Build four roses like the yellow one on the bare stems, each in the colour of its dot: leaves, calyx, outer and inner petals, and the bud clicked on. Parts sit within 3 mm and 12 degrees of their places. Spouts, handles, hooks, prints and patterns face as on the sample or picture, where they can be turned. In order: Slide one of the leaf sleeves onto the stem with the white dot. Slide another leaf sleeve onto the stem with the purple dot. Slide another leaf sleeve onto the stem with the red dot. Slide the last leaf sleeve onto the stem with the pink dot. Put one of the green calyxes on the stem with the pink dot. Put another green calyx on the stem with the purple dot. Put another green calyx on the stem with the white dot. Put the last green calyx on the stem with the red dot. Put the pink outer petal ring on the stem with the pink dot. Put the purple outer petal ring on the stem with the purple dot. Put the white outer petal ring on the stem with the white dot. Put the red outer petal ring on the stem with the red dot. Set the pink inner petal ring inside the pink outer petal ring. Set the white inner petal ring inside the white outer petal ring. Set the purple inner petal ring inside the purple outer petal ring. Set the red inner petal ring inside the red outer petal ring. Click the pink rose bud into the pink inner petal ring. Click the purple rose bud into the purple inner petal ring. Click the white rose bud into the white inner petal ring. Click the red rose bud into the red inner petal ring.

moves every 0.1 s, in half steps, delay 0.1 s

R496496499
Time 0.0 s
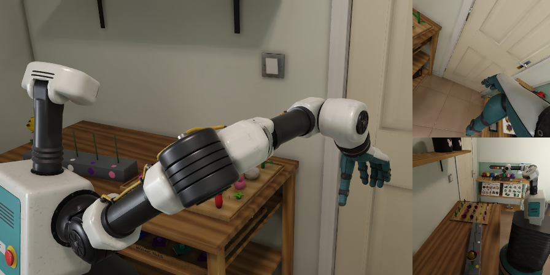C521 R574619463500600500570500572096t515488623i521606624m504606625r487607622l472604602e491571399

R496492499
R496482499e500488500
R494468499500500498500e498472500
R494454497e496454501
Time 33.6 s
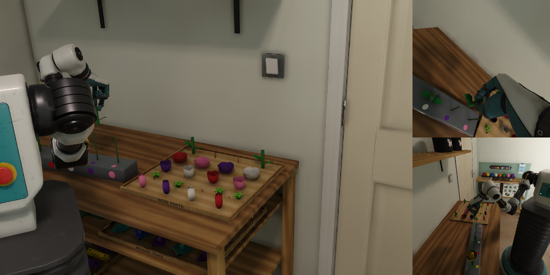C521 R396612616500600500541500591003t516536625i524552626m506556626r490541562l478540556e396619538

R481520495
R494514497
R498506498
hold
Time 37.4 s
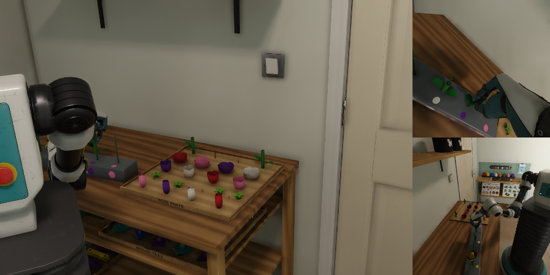C521 R392642616500600500541500591003t516536625i524552626m506556626r490541562l478540556e396632525

R498516498
R498506498
hold
hold
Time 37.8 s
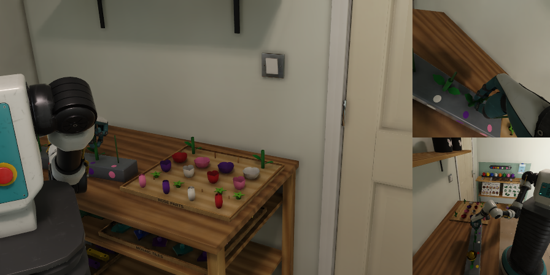C521 R392645616500600500541500591003t516536625i524552626m506556626r490541562l478540556e397633523

R498500498t501505499i500499500r500501499
R498504498t500501500m500499500r500500499
R498506498t500499500i500501500m500501500r500499500
R498506498t500497500i500505501m500504500r500499501
Rt500495500i501506500m500505500
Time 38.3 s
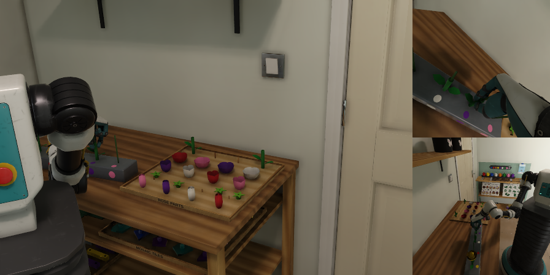C521 R392646616500600500541500591004t516535625i524552626m506557626r490541561l478540556e397633523

R500496498t499489499i500515500m500511499r500500502l500500502
R501480496t499493500i500514500m500507500
R501460496t499497500i499508499r500500502
R498432498r500500502l500500502
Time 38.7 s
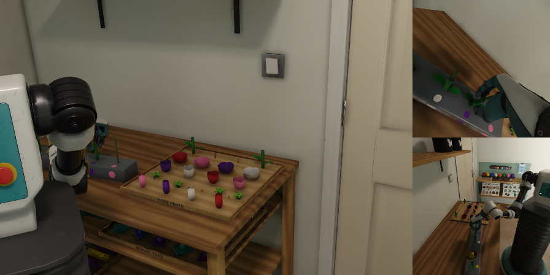C521 R392645616500600500541500591025t515526624i524567626m506567625r491540563l478539557e396633524

R498416498t500501500
R502416500r500500502
R512430502l501500501
R531456507
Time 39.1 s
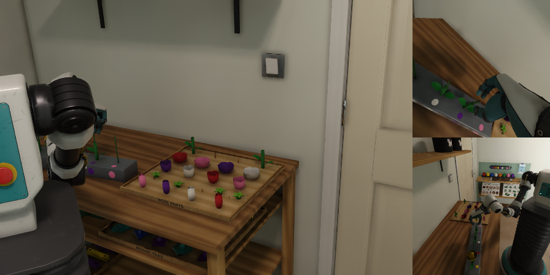C521 R392632616500600500541500591024t515527625i524566625m506567626r491540565l478539559e395628529

R552480515
R577500523500502500500
R595510528500504500500
R603516529500506500500
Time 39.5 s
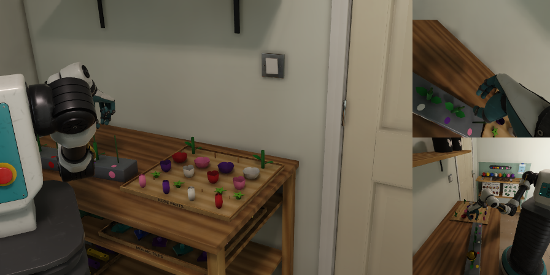C521 R402627619500600500542500591024t515527625i524566625m506567626r491540566l479539560e403627534

R605516529500506500500
R605518529500506500500
R607518530502506498500
R606516532502506498500
